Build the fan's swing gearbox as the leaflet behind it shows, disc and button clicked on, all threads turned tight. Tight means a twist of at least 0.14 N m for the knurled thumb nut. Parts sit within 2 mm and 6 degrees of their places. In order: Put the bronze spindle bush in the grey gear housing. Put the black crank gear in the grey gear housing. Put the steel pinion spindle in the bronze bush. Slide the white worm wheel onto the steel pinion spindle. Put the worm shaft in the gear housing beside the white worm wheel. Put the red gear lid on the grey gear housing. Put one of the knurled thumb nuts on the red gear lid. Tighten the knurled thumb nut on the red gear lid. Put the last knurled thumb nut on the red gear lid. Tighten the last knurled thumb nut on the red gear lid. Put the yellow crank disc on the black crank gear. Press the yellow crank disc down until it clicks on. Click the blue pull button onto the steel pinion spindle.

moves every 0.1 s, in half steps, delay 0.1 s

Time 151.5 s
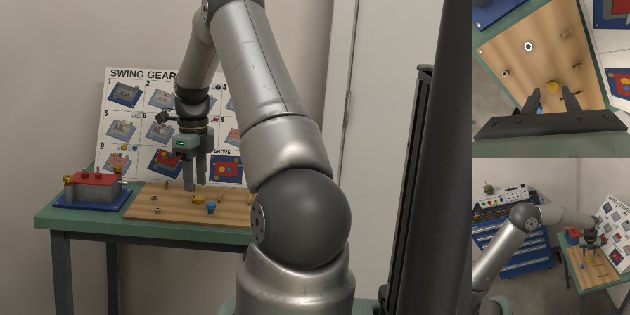C519 R481620549506600496544501590044e498515476

hold
hold
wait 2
R504516500501498498500
R506532501
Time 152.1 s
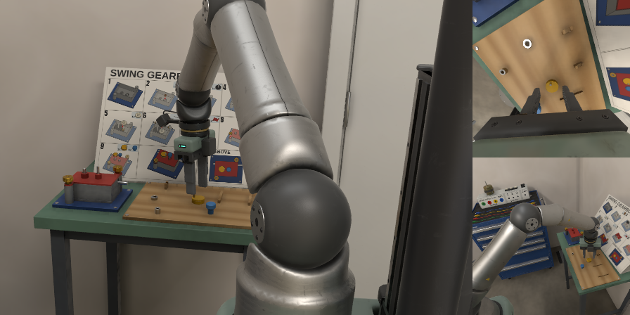C519 R481620549506600497543500590044e498515476

R504534500
R503526499
R501514498
hold
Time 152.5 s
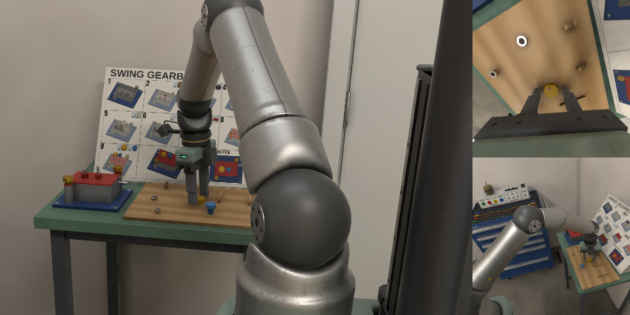C519 R482627549507600497543500590044e497518478

hold
R500500500502500501460
R500500500502500501460
R500500500500500500460
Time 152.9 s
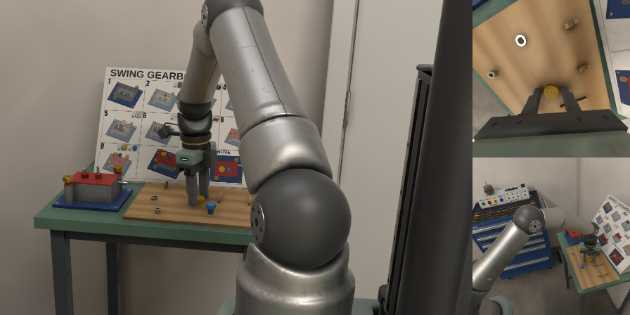C519 R482627549507600498543499590029e498518478

R500500500500500500490
R500500500500500500490
R500500500500500500490
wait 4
R493486500500510500500
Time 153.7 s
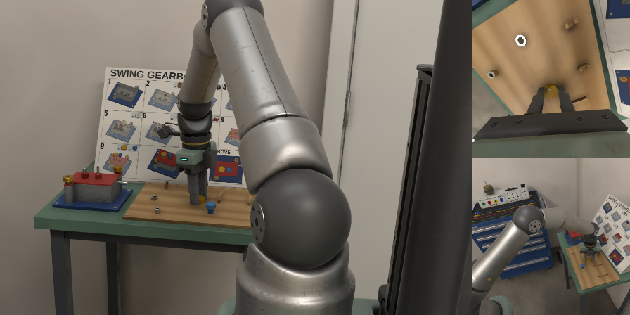C519 R482627549507600498543499590028e498518478

R486474501500520500500
R478474501502528501500
R472484500502534501500
R471488502503536499500
